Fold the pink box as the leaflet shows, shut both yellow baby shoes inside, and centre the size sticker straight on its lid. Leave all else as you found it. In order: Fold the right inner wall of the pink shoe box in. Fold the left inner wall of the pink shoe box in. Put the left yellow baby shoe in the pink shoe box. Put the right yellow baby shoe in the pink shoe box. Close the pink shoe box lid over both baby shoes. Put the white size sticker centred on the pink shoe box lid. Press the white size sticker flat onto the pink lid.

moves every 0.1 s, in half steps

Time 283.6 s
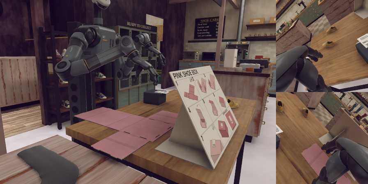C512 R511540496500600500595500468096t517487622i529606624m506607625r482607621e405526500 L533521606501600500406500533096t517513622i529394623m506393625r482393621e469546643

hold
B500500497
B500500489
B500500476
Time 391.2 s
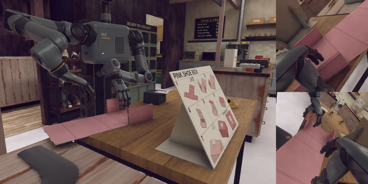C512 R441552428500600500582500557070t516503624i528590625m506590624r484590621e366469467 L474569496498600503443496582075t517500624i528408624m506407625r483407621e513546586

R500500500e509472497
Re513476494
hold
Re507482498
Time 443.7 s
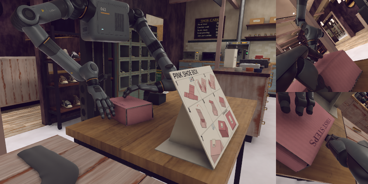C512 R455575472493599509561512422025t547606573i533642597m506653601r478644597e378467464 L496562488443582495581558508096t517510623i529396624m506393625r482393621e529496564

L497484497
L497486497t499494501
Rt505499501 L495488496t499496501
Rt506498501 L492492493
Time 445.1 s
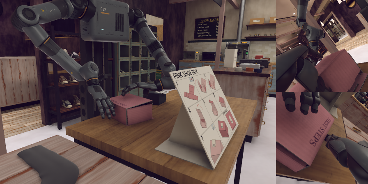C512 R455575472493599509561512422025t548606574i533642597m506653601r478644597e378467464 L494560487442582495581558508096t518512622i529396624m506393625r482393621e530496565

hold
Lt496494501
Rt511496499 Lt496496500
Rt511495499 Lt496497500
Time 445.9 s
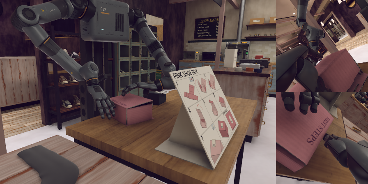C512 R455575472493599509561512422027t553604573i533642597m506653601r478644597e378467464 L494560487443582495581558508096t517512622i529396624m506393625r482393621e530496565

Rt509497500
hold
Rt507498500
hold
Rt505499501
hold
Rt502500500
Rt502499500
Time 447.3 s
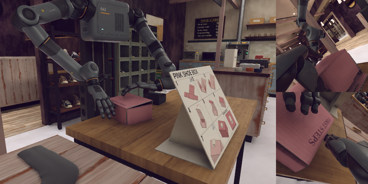C512 R455575472493599509561512422026t549605574i533642597m506653601r478644597e378467464 L494560487442582495581558508096t516511621i529396624m506393625r482393621e530496565

Rt506499500 L497504497t499497500
Rt504499500 L497506497
Rt505498500 L497506497
Rt505499500 L496506499
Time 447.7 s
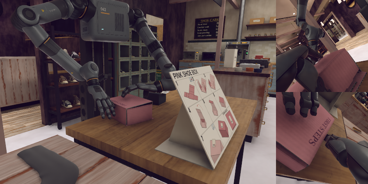C512 R455575473493599509561512422025t548606574i533642597m506653601r478644597e378467464 L494561487442582495581558508096t517510621i529396624m506393625r482393621e529496564

Rt505499500 L498506499
Rt506499500 L498506499t499498501
Rt505499500 L500504500
L502504501
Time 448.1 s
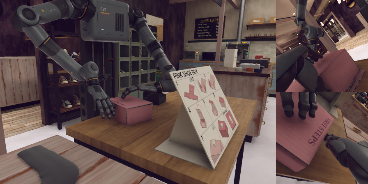C512 R455575472493599509561512422025t550606574i533642597m506653601r478644597e378467464 L494563487442581495581558507096t516511621i529396624m506393625r482393621e528495563

L502504501t500497501
Rt505498500 L502502501
hold
L500500500t500498500
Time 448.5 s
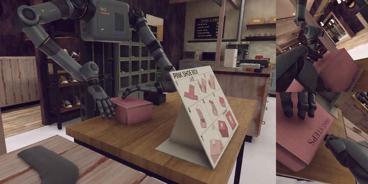C512 R455575473493599509561512422026t550605574i533642597m506653601r478644597e378467464 L495564487442581495581558507096t517510622i529396624m506393625r482393621e528495562

hold
hold
hold
Rt503499501
Rt504499501
Rt502500500
Rt503499500
hold
Rt504499500
Rt504499500
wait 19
Rt503500500
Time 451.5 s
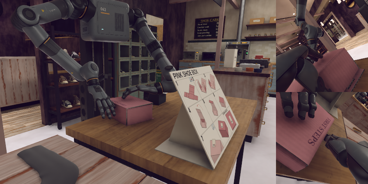C512 R456575473493599509562512422026t549605574i533642597m506653601r478644597e378467464 L495564487442581495581558507096t517510622i529396624m506393625r482393621e528495562

hold
hold
Rt504499499
Rt502499500
Rt503499500
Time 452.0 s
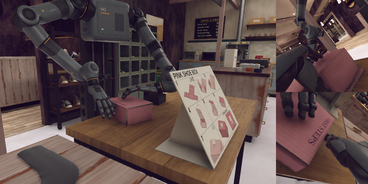C512 R455575473493599509562512422025t549606573i533642597m506653601r478644597e378467464 L495564487442581495581558507096t517510622i529396624m506393625r482393621e528495562

Rt506498500
hold
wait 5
Rt505499501
Rt504499501
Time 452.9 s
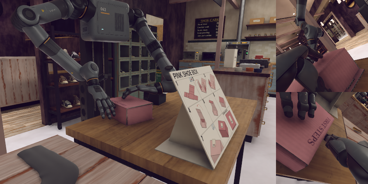C512 R455575473493599509562512422025t550606574i533642597m506653601r478644597e378467464 L495564487442581495581558507096t518510622i529396624m506393625r482393621e528495562

hold
hold
Rt504498500 L500502500
Rt505498500 L501502503499502502500
Rt506498500 L501502503
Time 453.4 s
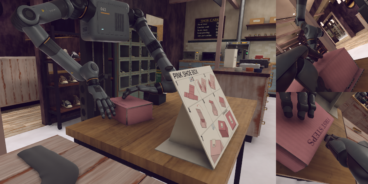C512 R456575473493599509562512422026t550605574i533642597m506653601r478644597e378467464 L495564487442581495581558507096t518510622i529396624m506393625r482393621e528495562

hold
Rt505499500
hold
L500500500
Rt506498499
Rt507498499
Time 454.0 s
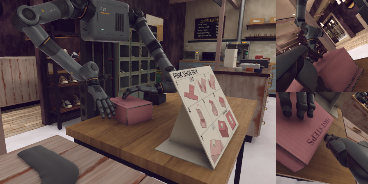C512 R455575473493599509562512422026t551605574i533642597m506653601r478644597e378467464 L495564487442581495581558507096t518509622i529396624m506393625r482393621e527495561

Rt506498499
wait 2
Rt504499500 Lt498498500
Rt504499501
Rt503499501
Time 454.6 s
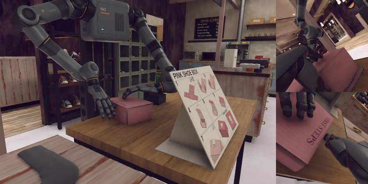C512 R455575473493599509562512422026t552605573i533642597m506653601r478644597e378467464 L495564487442581495581558507096t518509622i529396624m506393625r482393621e527495561

Rt503499501
Rt503499500
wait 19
L502500501
L504500501
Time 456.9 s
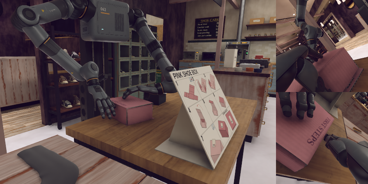C512 R455575473493599509562512422026t551605574i533642597m506653601r478644597e378467464 L496564488442581495581559507096t517509622i529396624m506393625r482393621e527495561

hold
Lt499499500
hold
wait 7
L496502501500500494500
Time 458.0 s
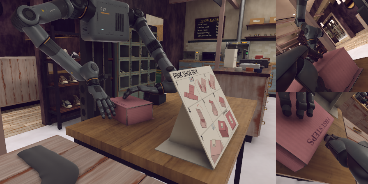C512 R455575473493599509562512422026t551605574i533642597m506653601r478644597e378467464 L496564488442581495581559507096t518509621i529396624m506393625r482393621e528495561

L494504500501500490500
L494504500502500488500
L494504500499500489500
L494504500499500489500
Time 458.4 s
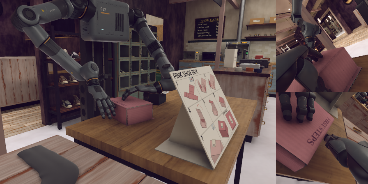C512 R455575473493599509562512422026t551605574i533642597m506653601r478644597e378467464 L495565487449586495585552507096t518509621i529395624m506392624r482393621e529496565

L494506500501500490500e510500507
Li500499500
Lm500502501
hold
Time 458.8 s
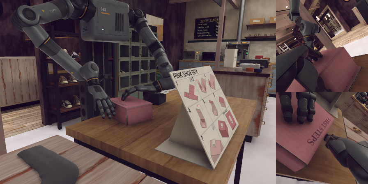C512 R456575473493599509562512422026t550605574i533642597m506653601r478644597e378467464 L495565487451587495587549507096t517509621i529392623m506391624r482393621e531496566

Lm500503501
hold
Li500502501m500504501
L494508500502502492500
L494510500501502490500r500500499
Lm500505502
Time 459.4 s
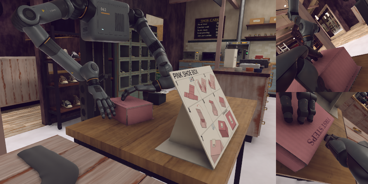C512 R456575473492599509562512422026t550605574i533642597m506653601r478644597e378467464 L495565487453588495588547507096t518509621i529393623m506391624r482393621e531496566

L493512502502500492500i500503501
hold
Lm500506502r500500501
L496512501
Lm500507502
Li500503501
Rt504499499
Lm500508502
Li500504502m500508503
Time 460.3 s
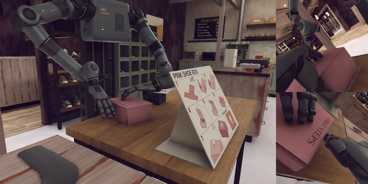C512 R455575473492599509562512422026t550605573i533642597m506653601r478644597e378467464 L495565487453588495588547507096t518509621i529393623m506391624r482393621e531496567

Rt504499500
Rt503499500 Lm500508503
Lm500508502
Rt502500501 Lm500508502
hold
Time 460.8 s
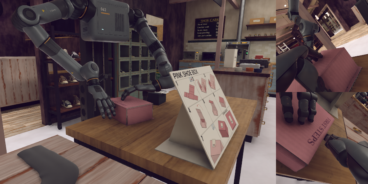C512 R456575473492599509562512422026t550605573i533642597m506653601r478644597e378467464 L495564487453588495588547507096t518510621i529395624m506392625r482393621e531496567

Rt502500501 Lm500508502
Rt503499500 Lt498498501i500502501
Rt506498500 Lm500509502
Rt506497500 Li500501501
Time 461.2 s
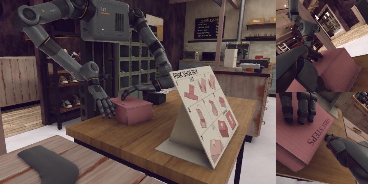C512 R456575473493599509562512422025t550606574i533642597m506653601r478644597e378467464 L495564487453588495588547507096t517511622i529395624m506393625r482393621e531496567

Rt505498500
Rt507497500 Lm500508501
Rt507498500
hold
Li500501500
Rt505499500 Li500500499
Lm500509502
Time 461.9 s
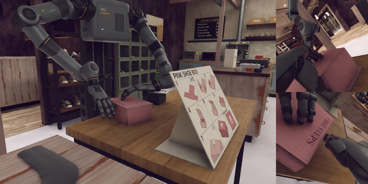C512 R455575473493599509561512422026t551605574i533642597m506653601r478644597e378467464 L494564487453588496588547507096t517511622i529395624m506393624r482393621e531496567

Rt504499500
Li500499500
hold
hold
Rt505498500 Li500499500
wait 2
Rt505499500
hold
Rt503500500
Rt503499500
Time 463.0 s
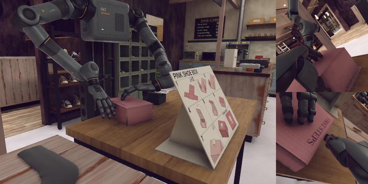C512 R456575473493599509562512422025t550606574i533642597m506653601r478644597e378467464 L495564487453588495588547507096t517510622i529393623m506392624r482393621e531496567

Li500501500m500510502
Rt504499500
hold
Rt504499500
hold
Li500502500
Rt504499500
Li500503501m500511503
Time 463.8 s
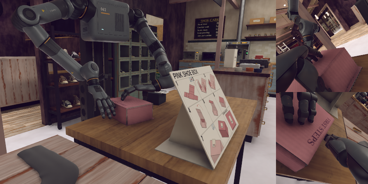C512 R456575473492599509562512422025t550606574i533642597m506653601r478644597e378467464 L495564487453588495588547507096t517510622i529394623m506392624r482393621e531496567

Li499505502
Li499507503
Li499508502
Lt498497500
Li499507502
Rt505498500 Li499509503m500510502
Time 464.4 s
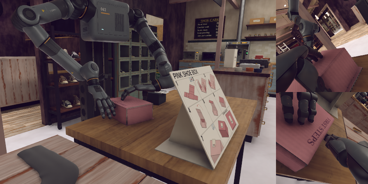C512 R456575473492599509562512422025t550606574i533642597m506653601r478644597e378467464 L494564487453588495588547507096t517510622i529396624m506393625r482393621e531496567

Lt497497500i499511503
Li499510502
Rt504499500 Li499510502m500510501
Li499510502
Rt502500501 Li499511503m500509501
Rt503499500 Li499512503
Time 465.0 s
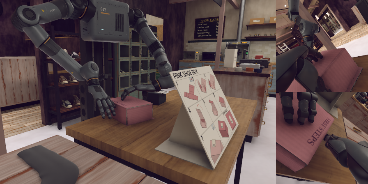C512 R456575473492599509562512422026t550605574i533642597m506653601r478644597e378467464 L494564487453588496588547507096t517511621i529397624m506394625r482393621e531496567

Rt502499500
Rt503499500
Rt504499500
Rt503500500 Lm500508502
Rt504499500
Rt503499500
Lm500508501
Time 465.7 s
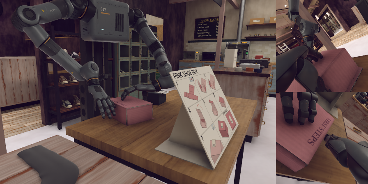C512 R456575473492599509562512422026t549605574i533642597m506653601r478644597e378467464 L494564487453588496588547508096t517511621i529397624m506394625r482393621e531496566

hold
Lm500507501
Rt504499500
Rt503500500
Rt504499500
Rt503499500 Lt498497501
hold
Lt498496501
Rt504499500 L501516503t499489504i499512503m500506501r500502500
R494498494t503500501e499490496 L506514508501498496500t500491503i499511501m500509500r501508500
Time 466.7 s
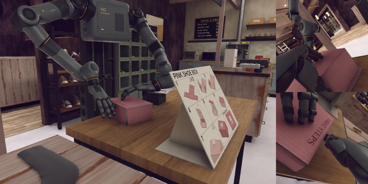C512 R455575473492599509562512422026t550605574i533642597m506653601r478644597e378467464 L494564487453588496588547508096t517511622i529397625m506394625r482394621e531496567

R485494489t504499500e493480496 L512508514501496498500t500493502i499514500m500512500r501511500
R471486491t499501500 L517500518499496502500t500496501i499513500m500512500r501511499
R460476500500498500500t504499500 L523488520499498504500i499514500m500513500r501511500
R446464512500496500500 L525476521501498503500i499508501m500513500r501511500
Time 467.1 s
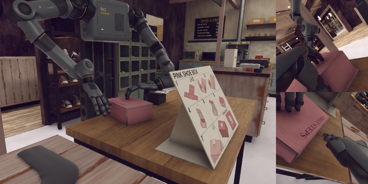C512 R448571472493599509563512423027t555604574i533642597m506653601r478644597e374461464 L498562491450586494586550510080t517506624i527411624m506408624r483409621e533497571

R434454523t504498500 L522464518501500503500t500495501m500501500r501506500
R421458531496504499500 L517458514501500498500t500489501i500504500m500500501r500504500
R415464536493514496500t501500500 L511458510500500494500t500499500i500501500m500502500
R411470541492520493500 L511460512501500492500t500497499i500502500m500505500
